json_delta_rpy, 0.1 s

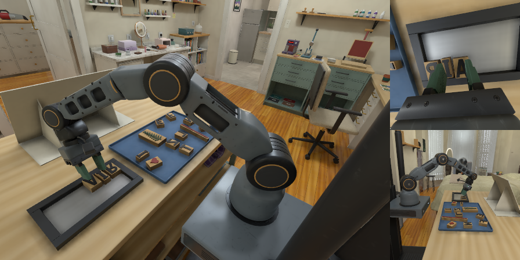R 496 239 903, -41 -1 -91, -5 100 1, 40. Base. Camera 29 413 1351, 45 -71 -55, -81 -58 8

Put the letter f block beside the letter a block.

{"arm": {"position": {"x": 4.9, "y": -21.0, "z": 7.6}, "rotation": {"roll": 0.4, "pitch": -1.3, "yaw": 3.0}, "grip": 0.61}}
